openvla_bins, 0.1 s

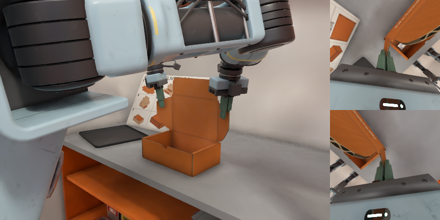R 191 14 843, -4 93 37, 94 -9 33, 2. L -10 -23 1034, 20 97 15, -28 20 -94, 2. Base. Camera 361, -1 -98 -20

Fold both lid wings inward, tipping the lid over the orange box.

126 128 127 129 143 130 1 127 129 126 129 114 124 0 128 128 128
